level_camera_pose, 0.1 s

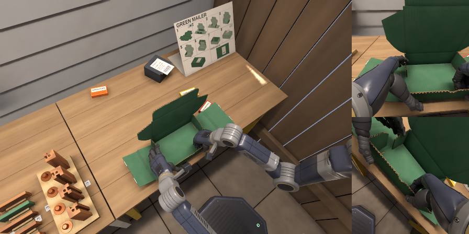R 182 860 338, 16 98 -13, -76 20 62, 0, tips 16 42 124, 21 56 122, 5 52 125, -13 54 122, -28 56 110. L 29 836 286, 33 80 51, 75 10 -65, 96, tips 15 23 117, 23 -118 117, 4 -118 118, -13 -118 114, -28 -113 96. Base. Camera 896, 6 86 51, 100 -7 0
R545715334516598487424520562000t500500500i500500500m500500500r500500500l500500500 L507709321533580551575510435096t500500500i500500500m500500500r500500500l500500500 B500500500

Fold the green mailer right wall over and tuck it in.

R546717335517598487424521562000t495521491i500496498m499490494 L508711323531579553575514435096i496501501m502503502l500498498
